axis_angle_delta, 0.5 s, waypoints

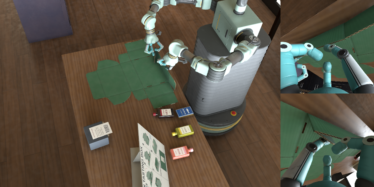R 540 -90 68, -5 37 -93, -1 93 37, 9, tips 0 0 147, 16 10 108, -16 9 108. L 509 78 97, 8 -25 -97, -1 97 -25, 11, tips 0 -2 146, 17 -10 108, -16 -10 108. Base. Camera 1092 1308 1586, -19 -58 -80, -95 30 1

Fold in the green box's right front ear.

right position: -1.4 0.8 0.0; rotation: -0.06 1.00 0.00 2.9; gripper: 1.0; thumb: 0.0 0.0 0.0; index: 0.0 0.0 0.0; middle: 0.0 0.0 0.0
left position: 0.0 0.2 -0.9; rotation: 0.85 0.51 0.11 0.7; gripper: 2.4; thumb: 0.0 2.4 1.0; index: 0.0 0.0 0.0; middle: 0.0 0.0 0.1
base: 0.0 0.0 0.0
